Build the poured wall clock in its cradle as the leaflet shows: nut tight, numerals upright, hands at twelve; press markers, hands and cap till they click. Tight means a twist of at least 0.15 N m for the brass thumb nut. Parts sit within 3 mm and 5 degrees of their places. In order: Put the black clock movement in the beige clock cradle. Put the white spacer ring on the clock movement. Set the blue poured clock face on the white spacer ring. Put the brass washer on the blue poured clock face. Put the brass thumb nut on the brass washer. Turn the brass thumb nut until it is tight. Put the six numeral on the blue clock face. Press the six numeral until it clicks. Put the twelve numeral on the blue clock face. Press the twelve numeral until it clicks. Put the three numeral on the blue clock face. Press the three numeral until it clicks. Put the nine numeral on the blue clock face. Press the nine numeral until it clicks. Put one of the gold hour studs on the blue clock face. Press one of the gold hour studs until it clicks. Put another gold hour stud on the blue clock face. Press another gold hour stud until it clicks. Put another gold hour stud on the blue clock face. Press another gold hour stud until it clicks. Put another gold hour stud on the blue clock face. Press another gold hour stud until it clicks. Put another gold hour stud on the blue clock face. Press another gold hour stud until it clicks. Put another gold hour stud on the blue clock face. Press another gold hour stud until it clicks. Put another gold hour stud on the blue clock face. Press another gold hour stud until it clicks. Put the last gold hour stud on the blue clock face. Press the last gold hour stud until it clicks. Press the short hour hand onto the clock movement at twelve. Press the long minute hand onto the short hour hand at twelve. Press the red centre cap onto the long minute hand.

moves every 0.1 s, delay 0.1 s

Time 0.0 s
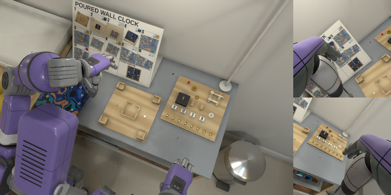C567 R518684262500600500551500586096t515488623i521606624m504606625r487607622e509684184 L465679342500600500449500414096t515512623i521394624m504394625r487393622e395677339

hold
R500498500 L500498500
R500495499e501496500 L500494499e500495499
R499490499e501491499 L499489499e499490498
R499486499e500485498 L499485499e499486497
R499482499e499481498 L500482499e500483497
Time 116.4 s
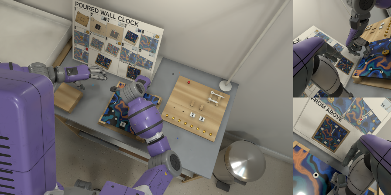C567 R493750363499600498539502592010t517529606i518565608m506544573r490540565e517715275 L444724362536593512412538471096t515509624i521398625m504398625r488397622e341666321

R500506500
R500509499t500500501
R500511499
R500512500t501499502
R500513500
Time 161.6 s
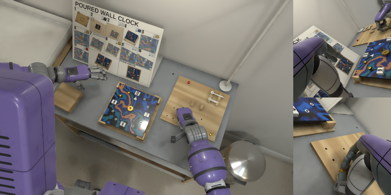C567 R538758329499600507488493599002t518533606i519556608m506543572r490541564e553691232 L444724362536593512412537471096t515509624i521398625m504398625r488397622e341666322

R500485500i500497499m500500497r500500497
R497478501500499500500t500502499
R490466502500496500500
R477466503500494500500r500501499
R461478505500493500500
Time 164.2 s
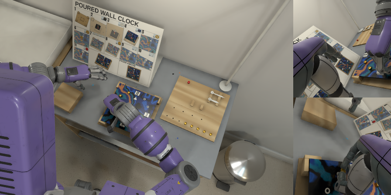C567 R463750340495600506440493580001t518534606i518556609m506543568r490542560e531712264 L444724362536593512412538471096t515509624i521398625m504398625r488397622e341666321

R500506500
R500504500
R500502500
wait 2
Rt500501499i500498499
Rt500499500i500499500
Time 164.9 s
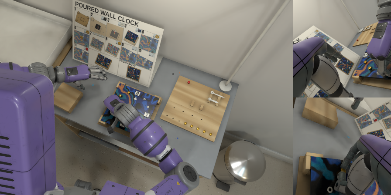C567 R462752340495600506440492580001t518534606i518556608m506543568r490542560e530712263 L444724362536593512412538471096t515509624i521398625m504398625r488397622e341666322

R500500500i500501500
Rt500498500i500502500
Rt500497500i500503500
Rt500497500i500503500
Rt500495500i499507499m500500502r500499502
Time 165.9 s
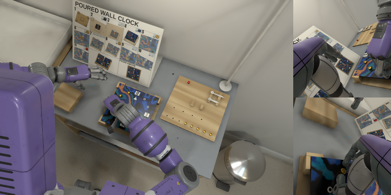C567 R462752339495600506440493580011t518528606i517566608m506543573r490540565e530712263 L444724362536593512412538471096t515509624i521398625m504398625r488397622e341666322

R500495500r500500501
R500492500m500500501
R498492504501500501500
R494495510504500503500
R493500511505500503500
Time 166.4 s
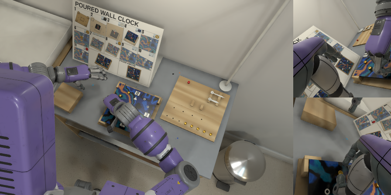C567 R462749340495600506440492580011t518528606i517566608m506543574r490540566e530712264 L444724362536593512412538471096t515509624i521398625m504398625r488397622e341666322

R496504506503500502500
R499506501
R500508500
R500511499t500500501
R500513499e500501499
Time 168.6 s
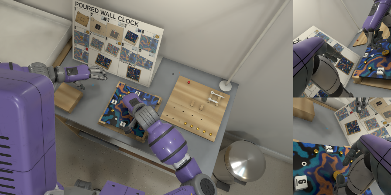C567 R485743338493599511453488587011t518528607i517566608m506543574r490540566e543704252 L444724362536593512412538471096t515509624i521398625m504398625r488397622e341666321

R552500490498509500500
R551501490499509500500
R551501490499509499500e515475477
R552500490499509499500
R553500490499509499500
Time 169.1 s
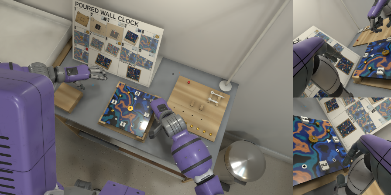C567 R513743333496600509468490594011t518528607i517566608m506543574r490540566e553692237 L444724362536593512412538471096t515509624i521398625m504398625r488397622e341666321

R550501490498509499500
R548503490498509499500
R544509491499507500500
R534516494500505500500
R519523496500504500500
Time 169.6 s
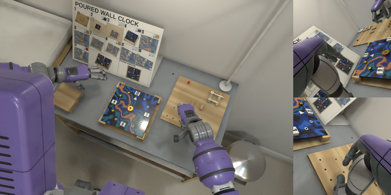C567 R540744327498600507484493598011t518528607i517566608m506543574r490540566e557682229 L444724362536593512412538471096t515509624i521398625m504398625r488397622e341666321

R507520498
R501510499499501499500
R500502500
hold
hold
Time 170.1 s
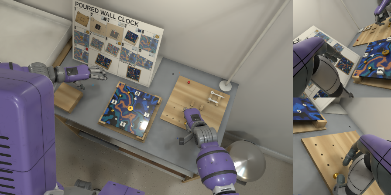C567 R545752326499600506488493599011t518528607i517566608m506543574r490540566e556684228 L444724362536593512412538471096t515509624i521398625m504398625r488397622e341666322

R500510501
R500519500
R500517500
R500510500
R500504500501500500500
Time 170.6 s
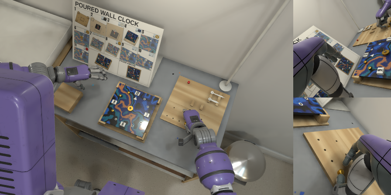C567 R545757326499600506488494599011t518528607i517566608m506543574r490540566e555687229 L444724362536593512412537471096t515509624i521398625m504398625r488397622e341666322

hold
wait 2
Rt499502500i500497500
Rt500504500i501495500
hold
Rt500503500i501495500
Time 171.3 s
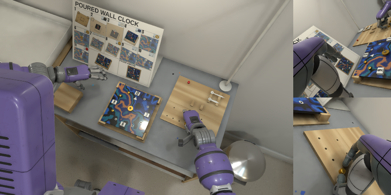C567 R545758326499600507488493599009t517530607i518563608m506543574r490540566e555687229 L444724362536593512412538471096t515509624i521398625m504398625r488397622e341666321

Rt500502500i500495500
Rt500502500i500495500
Rt500503500i500495500
Rt500502500i500499500
Rt500501499i500498498m500501499r500500499
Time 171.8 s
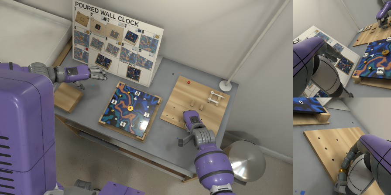C567 R545758326499600507488493599002t517533607i518557609m506543574r490540566e555688229 L444724362536593512412538471096t515509624i521398625m504398625r488397622e341666321

Ri501497497m500500497r500500497
Rt501503498i501496498m500500497
R500497500m500500497r500500497
R500492500m500500497r500500497
R500487500t500502499m500500497
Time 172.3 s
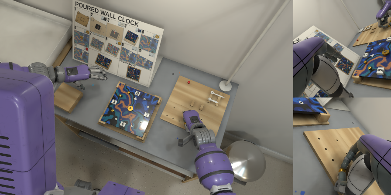C567 R545757326499600507488493599001t518534606i519556608m506543570r490540563e555687229 L444724362536593512412537471096t515509624i521398625m504398625r488397622e341666321

R499483500m500500497r500501498
R495474500500502500500
R488466501500504500500
R474472501500505500500
R460483502499505500500
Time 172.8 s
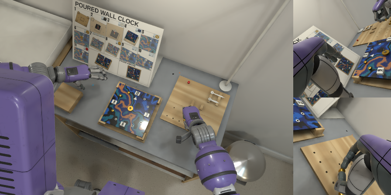C567 R541744326500600508492492599001t518534606i519556608m506543567r490541560e557682227 L444724362536593512412538471096t515509624i521398625m504398625r488397622e341666321

R452492502499506500500
R450498502500507500500e492523514
R449500502500508501500
R449499503500508501500
R450500502500508500500
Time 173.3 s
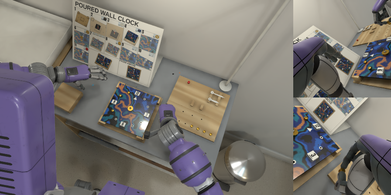C567 R515741327500600507505493600001t518534606i519556608m506543567r490541560e553692233 L444724362536593512412537471096t515509624i521398625m504398625r488397622e341666322

R450500502500508500500
R448500502500508500500
R449500502500508500500
R450500502500508499500
R449501502500508500500e458526534
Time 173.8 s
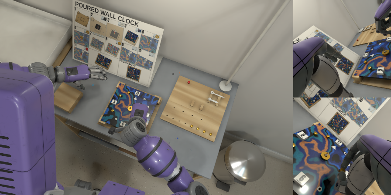C567 R488741329501600507520493598001t518534606i519556608m506543567r490541560e538712248 L444724362536593512412537471096t515509624i521398625m504398625r488397622e341666322

R453505502499507500500
R460510502499505499500
R473517501500503500500
R488521500500502500500
R496515500
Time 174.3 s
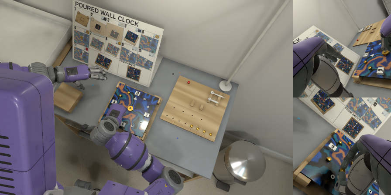C567 R468747330502600507530493595001t518534606i519556608m506543567r490541560e518723260 L444724362536593512412537471096t515509624i521398625m504398625r488397622e341666322

R499506500
R500501500
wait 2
R501501500
R501502500
R500504500500501500500
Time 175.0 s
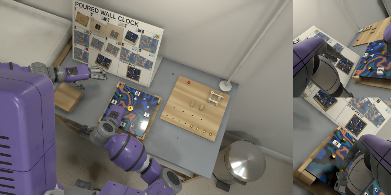C567 R467749329502600507530493595001t518534606i519556608m506543567r490541560e517724259 L444724362536593512412538471096t515509624i521398625m504398625r488397622e341666321

R500505500
R500505500
R500505500
R500504500
R500503500
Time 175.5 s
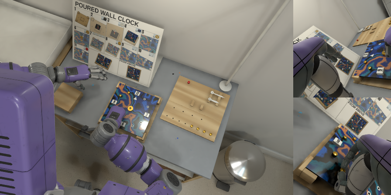C567 R467752330502600506531493595001t518534606i519556608m506543567r490541560e517724258 L444724362536593512412537471096t515509624i521398625m504398625r488397622e341666321

hold
hold
Ri500497499r500500499
Rt500501500i500499500
Rt500499500i500501500r500500501
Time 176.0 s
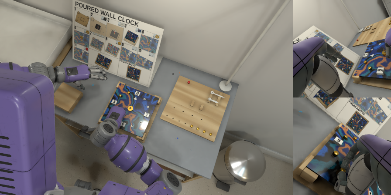C567 R467752330502600507531493595001t518534606i519557608m506543567r490541560e517725257 L444724362536593512412538471096t515509624i521398625m504398625r488397622e341666321

Rt500498500r500500501
Rt500497500i500502499
Rt500497501i500503500
Rt500495500i499507500m500500501r500500501
Rt500497500m500500504r500499503
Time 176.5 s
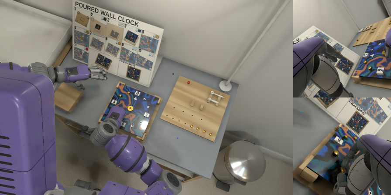C567 R467752330502600506531493595006t518531606i519560608m506543567r490541560e517725257 L444724362536593512412537471096t515509624i521398625m504398625r488397622e341666322

Rm500500505r500499504
Rm500500505r500499504
hold
R500499500m500500502
R500497500
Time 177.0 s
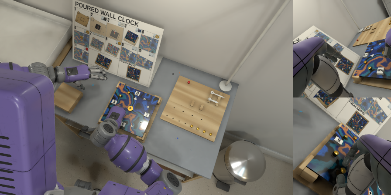C567 R467752329502600506531493595011t518528606i518565608m506543573r490540565e517725257 L444724362536593512412538471096t515509624i521398625m504398625r488397622e341666321

R500492500t500501500
R500490501501500500500
R502493508504500499500e503496505
R504498514506500498500
R504502511505500498500
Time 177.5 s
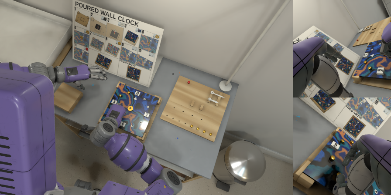C567 R468749332503599510531489594010t518529606i518565608m506543574r490540565e517724259 L444724362536593512412538471096t515509624i521398625m504398625r488397622e341666321

R502505503
R500507500
R500510499
R500512500
R501513500t500498503
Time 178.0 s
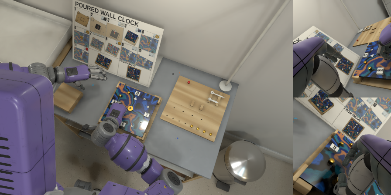C567 R468751334504599514531486594008t517531604i518565608m506543574r490540565e517724258 L444724361536593512412538471096t515509624i521398625m504398625r488397622e341666321

R501512500
Rt501497504
R502511501t501496505
Rt502495506
R502510501t502494507
R502504501t502494508
R502497501t502494508
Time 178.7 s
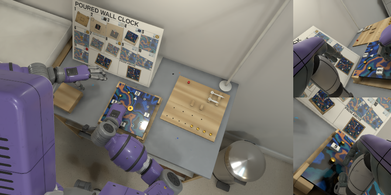C567 R468751333504599514531486594008t517531602i518565608m506543574r490540565e517724258 L444724361536593512412538471096t515509624i521398625m504398625r488397622e341666322

R501494501t502493507
R502492499t501494505
R513485497500498500500
R527480497500496500500t499502498e528484494
R539487496499494500500t499504496e539478484
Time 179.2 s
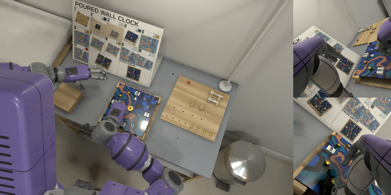C567 R471746333504599513530486595015t519524611i518565608m506543574r490540566e519723258 L444724362536593512412538471096t515509624i521398625m504398625r488397622e341666322

R548496495499492500500t499504496e544475474
R551500493498492501500t499503497e544472468
R551499493499492501500e540467468
R551499494499492500500e536463467
R552501494499492500500e531461469
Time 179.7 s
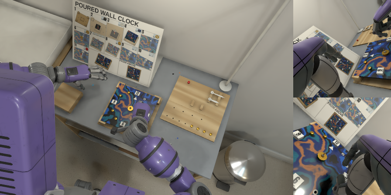C567 R496743330502599511517488598010t518529607i518565608m506543574r490540566e542708245 L444724362536593512412538471096t515509624i521398625m504398625r488397622e341666321

R551501494499493500500e526461472
R552501493498493500500
R550500494498492501500
R552500494499492501500
R552500494499493500500
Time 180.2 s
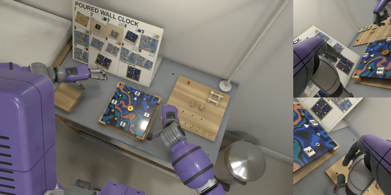C567 R523743327500600508502492600010t517529606i518565608m506543574r490540566e555687231 L444724362536593512412538471096t515509624i521398625m504398625r488397622e341666321

R551501494499493500500
R545506495499494500500
R539511496500495500500
R524519496500496500500
R512523498499497500500
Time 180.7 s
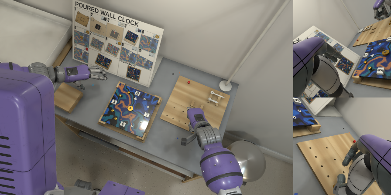C567 R549745324499600507490493599010t517529606i518565608m506543574r490540566e558677226 L444724362536593512412538471096t515509624i521398625m504398625r488397622e341666321

R503516499
hold
hold
R500500500
R500502500
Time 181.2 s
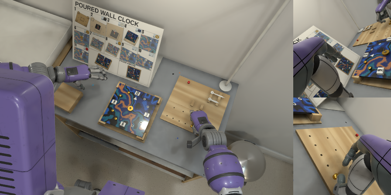C567 R552752323499600507487493599010t517529606i518565608m506543574r490540566e557680227 L444724362536593512412538471096t515509624i521398625m504398625r488397622e341666322

R500510500
R500518499
R500517499
R500510500
R500504500
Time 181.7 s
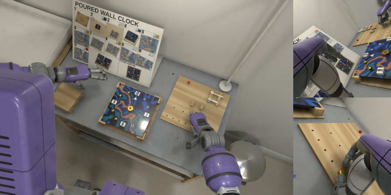C567 R552757323499600506487493599010t517529606i518565608m506543574r490540566e556682228 L444724362536593512412537471096t515509624i521398625m504398625r488397622e341666322

hold
hold
Rt500503500i500495500
hold
Rt500503500i500495500
Rt500503500i501495500
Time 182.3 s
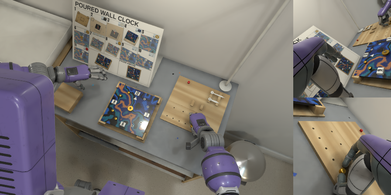C567 R552758323499600506487493599006t517531606i518562608m506543574r490540566e556683228 L444724362536593512412538471096t515509624i521398625m504398625r488397622e341666321

Ri501495500
Rt500503500i501495500
Rt500499500i500499499
Rt500501499i500498498m500500499r500500499
R500499500m500500497r500500497
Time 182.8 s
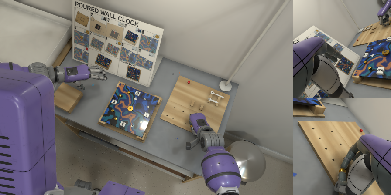C567 R552758323499600507487493599002t517533607i519557609m506543574r490540566e556683228 L444724362536593512412538471096t515509624i521398625m504398625r488397622e341666321

R500495500t501503499i501497499
R500490500m500500497r500500497
R500486500m500500497r500500497
R497480503501501500500t500503499i500496499m500500497
R489474507r500501498
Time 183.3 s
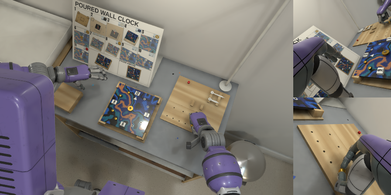C567 R552754323499600507487493599001t518534606i519557608m506543570r490540561e557681227 L444724362536593512412538471096t515509624i521398625m504398625r488397622e341666321

R478476512500502500500
R467487519499503500500m500501499
R460496523499504500500e494520521
R459499524500504500500
R459500524501504500500
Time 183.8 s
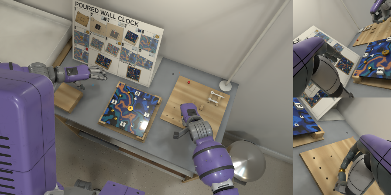C567 R538745331499600506492494599001t517534607i519556608m506544567r490541560e556684232 L444724362536593512412537471096t515509624i521398625m504398625r488397622e341666321

R458501524500504500500
R459499524500504500500
R459499524500504500500
R459500523500503500500
R458500524500503500500
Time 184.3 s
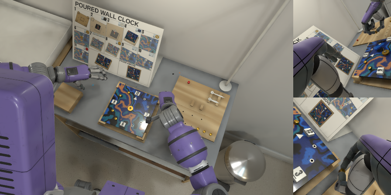C567 R516745344499600507500493600002t517534607i519556608m506544567r490541560e548698248 L444724362536593512412537471096t515509624i521398625m504398625r488397622e341666322

R463505521500503500500
R473511516501503499500e481513521
R484513508
R493506503
hold
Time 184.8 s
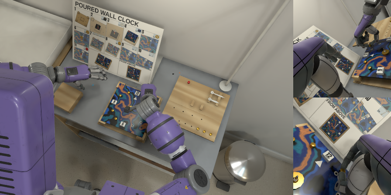C567 R499749354501600507505493600002t517534607i519556608m506544567r490541560e537707261 L444725362536593512412537471096t515509624i521398625m504398625r488397622e341666322

hold
hold
R501502500
R501503501
R500504501
R499504500
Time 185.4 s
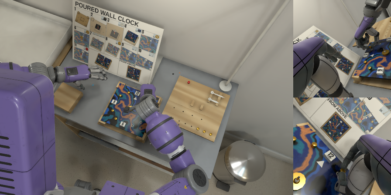C567 R499750354500600507505493600002t517534607i519556608m506544567r490541560e536707261 L444724362536593512412538471096t515509624i521398625m504398625r488397622e341666321

R500504500
R500504500
R500504500
R500504500
hold
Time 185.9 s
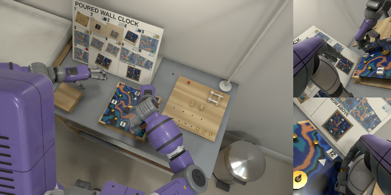C567 R499752354501600507505493600001t517534607i519556608m506544567r490541560e536708261 L444724362536593512412538471096t515509624i521398625m504398625r488397622e341666321

hold
Rt500502499i500498499
Rt500501500i500499500
Rt500499500i500501500
Rt500498500i500501500
Rt500497500i500502499
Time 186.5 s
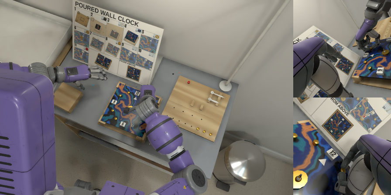C567 R499752354500600507505493600003t517533606i518557609m506544567r490541560e536708261 L444724362536593512412538471096t515509624i521398625m504398625r488397622e341666321

R500500500t500497501i500502500
Rt500495500i499507500m500500501r500500501
Rt500494500i499507500m500499503r500499504
Rt500495500m500499505r500499505
Rt500499500m500500505
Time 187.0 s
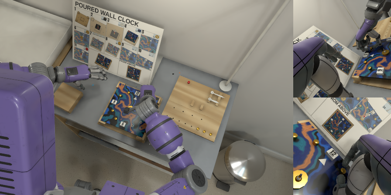C567 R499752354500600507505493600013t517526606i518564608m506544569r490540562e536708261 L444724362536593512412538471096t515509624i521398625m504398625r488397622e341666321

Rt500502500m500500504r500500503
R500499500
R500497500t500502500
R500493500
R500490501t500501500
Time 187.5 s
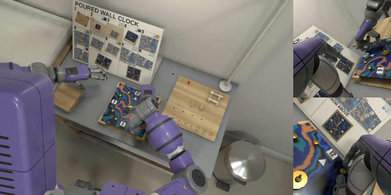C567 R499751354500600507505493600012t517528607i517566608m506543574r490540566e536708261 L444724362536593512412538471096t515509624i521398625m504398625r488397622e341666321

R501493508503500500500
R501498513507500500500
R501503510
R500505504
R500507501
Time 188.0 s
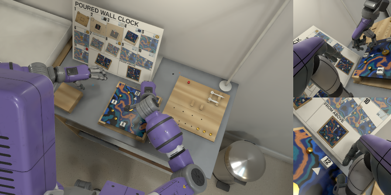C567 R499750358500599514505486599011t517529606i517566608m506543574r490540566e535708261 L444724362536593512412537471096t515509624i521398625m504398625r488397622e341666321

R500510499
R500512499
R500514500
R501513500
hold
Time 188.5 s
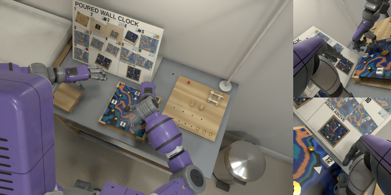C567 R499751358500599514505486599010t516530603i517566608m506543574r490540566e535709261 L444724361536593512412538471096t515509624i521398625m504398625r488397622e341666321

R501512501t502498504
Rt502498505
R501511501
R501505501t502497506
R501498501
R500495501t502496507
R502493499
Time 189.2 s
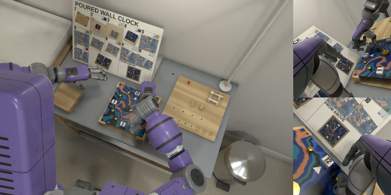C567 R499750358500599513505487599010t518529606i517566608m506543574r490540566e535709262 L444725362536593512412537471096t515509624i521398625m504398625r488397622e341666322

R516492489500499500500
R532493479500498500500t499501498
R541497474499497500500t498502496e530478468
R543499473499496500500
R544500472498496500500
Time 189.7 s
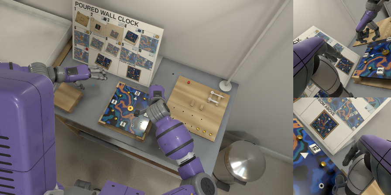C567 R511747351500599513502487599012t518528609i517566608m506543574r490540566e544703253 L444724362536593512412538471096t515509624i521398625m504398625r488397622e341666321

R544500472498496500500
R545500472498496500500
R544501472498496500500
R544500473498496500500
R543501473498497501500
